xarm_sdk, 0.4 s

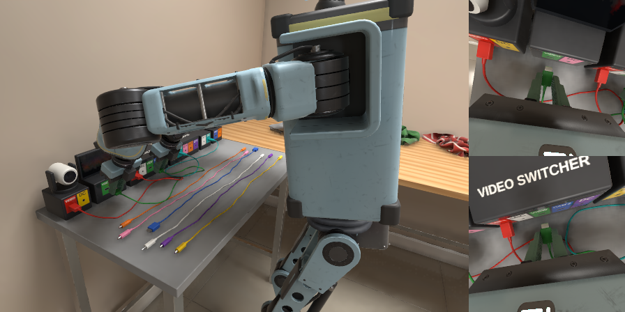R 561 -37 851, 42 -7 -90, -18 -98 0, 20. L 591 157 857, 42 -8 -91, -16 -99 1, 20. Base. Camera -20 771 1320, 31 -87 -39, -94 -35 4
right.set_servo_cartesian([561.3, -36.5, 851.0, -180.0, -25.3, -10.2])
right.set_gripper_position(153)
left.set_servo_cartesian([591.1, 156.7, 857.1, 179.4, -25.0, -9.1])
left.set_gripper_position(153)
base.move(0.0, 0.0, 0.0)

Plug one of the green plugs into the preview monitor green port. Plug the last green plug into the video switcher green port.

right.set_servo_cartesian([563.8, -36.3, 849.9, -179.9, -25.3, -10.1])
right.set_gripper_position(0)
left.set_servo_cartesian([593.9, 156.8, 856.1, 179.4, -25.0, -9.3])
left.set_gripper_position(0)
base.move(-0.1, 0.0, 0.0)
